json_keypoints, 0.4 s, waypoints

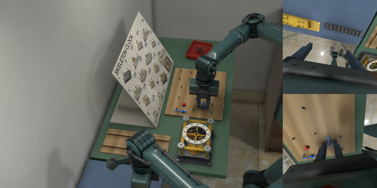R 403 -221 24, 0 -1 -100, -100 -2 0, 23. L 515 307 173, 0 0 -100, 0 -100 0, 110. Base. Camera 323 913 1139, 21 -70 -68, -97 -22 -7
{"right": {"points": [403.1, -220.0, 144.1, 424.5, -220.6, 24.0, 381.2, -221.4, 24.1]}, "left": {"points": [515.2, 306.8, 292.5, 515.4, 241.7, 172.5, 515.3, 371.7, 172.5]}, "base": [0.0, 0.0, 0.000]}

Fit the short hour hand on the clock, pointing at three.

{"right": {"points": [403.5, -220.5, 144.1, 413.8, -220.6, 24.0, 391.7, -220.9, 24.2]}, "base": [-0.6, 0.0, 0.000]}
